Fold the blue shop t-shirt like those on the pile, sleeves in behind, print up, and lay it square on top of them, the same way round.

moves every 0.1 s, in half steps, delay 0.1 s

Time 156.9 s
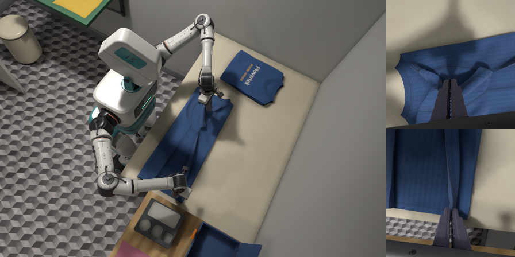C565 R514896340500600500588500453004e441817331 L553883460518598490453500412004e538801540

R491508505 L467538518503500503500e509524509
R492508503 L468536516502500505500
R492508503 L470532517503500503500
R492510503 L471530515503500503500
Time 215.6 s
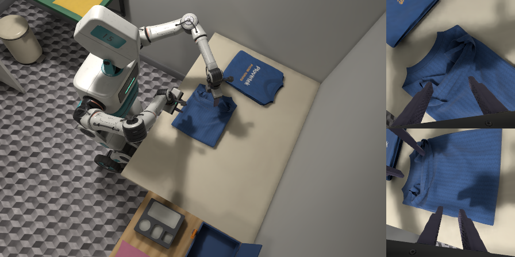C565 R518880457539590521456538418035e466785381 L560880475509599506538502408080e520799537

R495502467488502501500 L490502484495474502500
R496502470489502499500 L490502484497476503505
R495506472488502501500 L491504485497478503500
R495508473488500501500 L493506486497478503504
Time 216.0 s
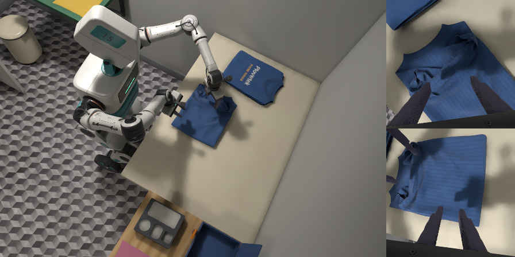C565 R517880450538592512455530416035e465783381 L558880472507600505555500417089e520799535

R495510473489500499500 L491508485497478503500
R495512473491502500500 L491510485497478501504
R496516476491502500500e499494511 L491512485497476501500
R497516479488502501500 L491514485497476503505e501500487
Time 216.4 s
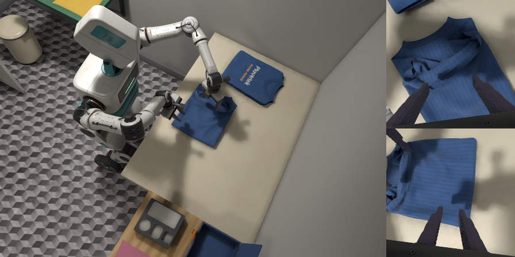C565 R516883444538592505454524414035e464782382 L557882469505600503569499427097e521800532

R498518481488500501500 L493514486497478503500
R498518481489500499500 L493514486498478504504
R497520483491502500500 L493516486498478504500
R498520486491502500500 L493516486497478503504
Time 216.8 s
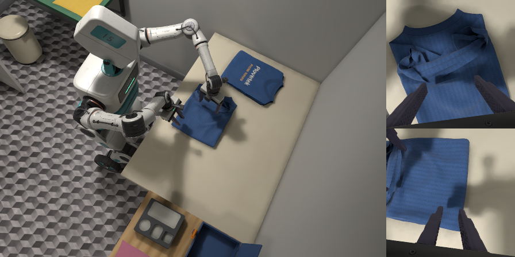C565 R516887440538592497454517413035e466782385 L555886465502600502580500440106e521801530

R498522490488502501500 L492516488497476503500
R499520493488500501500 L494516489497478503500
R500512496 L497510492497488501500
hold
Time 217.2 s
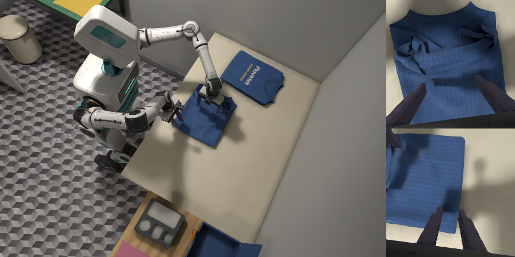C565 R515891438537592491453510412035e468783389 L554889463500600500588500453110e522802528

hold
hold
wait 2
R500506500 L498508499
R499514497 L498518499
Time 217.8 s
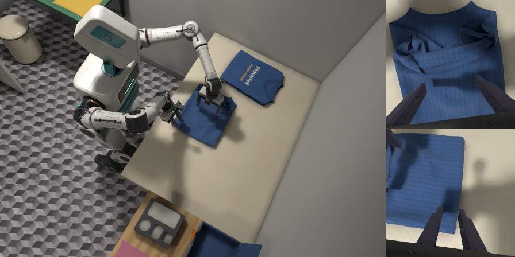C565 R515891438538592491453510412035e468783389 L554889463500600500588500453110e522802529

R499518497 L498524499
R499518497 L499524497
R499518497 L499522497
R499518497 L499522497
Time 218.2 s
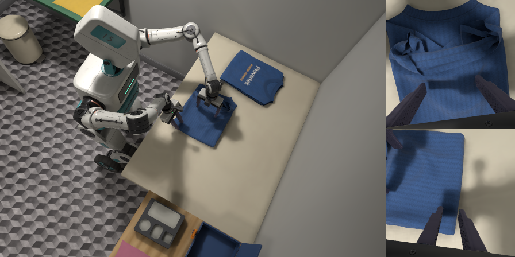C565 R515895438537592491453510412035e470786389 L553894463500600500588500452110e523805528

R499518497 L499522497
R499516497 L499520497
L500512500
L500504500
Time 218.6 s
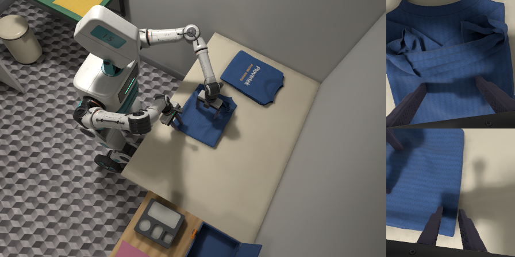C565 R515898437537592491453510412035e471787389 L553898462500600500588500452110e523807527

R500500500
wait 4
R500502500
hold
R500502500
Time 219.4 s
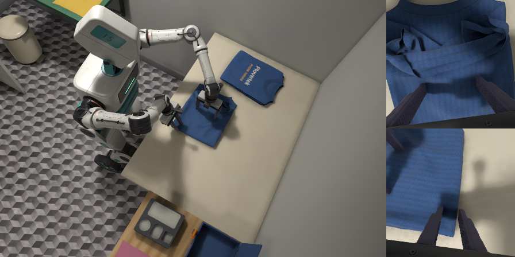C565 R515899437537592491453510412035e471788389 L553898462500600500588500452110e523807527

R500502500
R500504500
R500504500
R500504500
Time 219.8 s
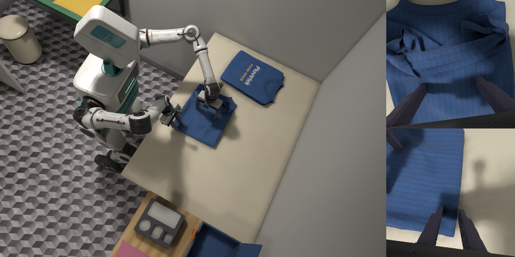C565 R515899437538592491453510412035e471788389 L553898462500600500588500452110e523807527

hold
R500502500
R500502500
hold
R500502500
R500502500
R500502500
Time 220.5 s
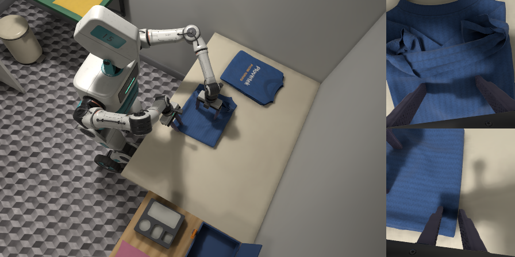C565 R515900437537592491453510412035e471788389 L553898462500600500588500452110e523807527

R500502500
hold
R500502500
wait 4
R500502500 L505502509
L510502518
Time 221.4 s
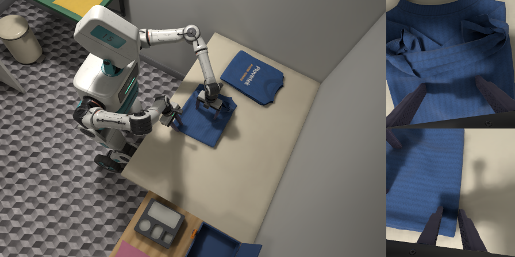C565 R515900437538592491453510412035e471789390 L553898462500600500588500452110e523807527

L511502523
R500502500 L513500524
R500504500 L513500524
L514500526
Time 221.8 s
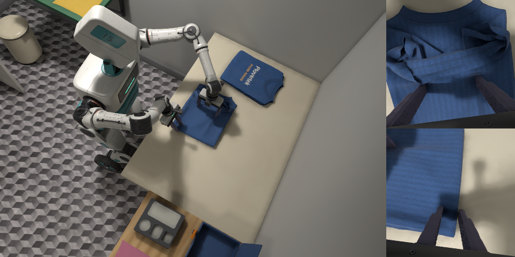C565 R515900437538592491453511412035e472789390 L556898467500600499588500452110e523807531

L516502527
L517502530
R501504498 L516502532
L518502533
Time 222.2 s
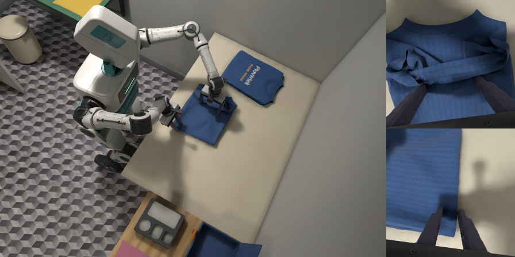C565 R515901437538592491453511412035e472789390 L559898473500600500588500453110e522808535

L520500533
L520502533
R500502500 L520502533
L518500533
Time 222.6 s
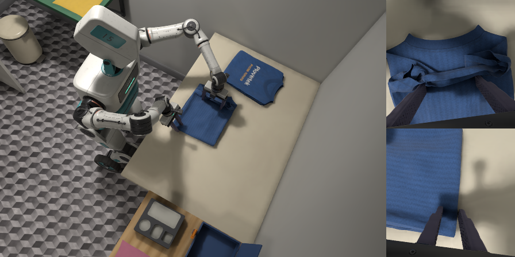C565 R515901437538592491454511412035e472789389 L563899480500600500588500452110e522808540

L518500533
L518500533
L519502535e496496514
L520502538
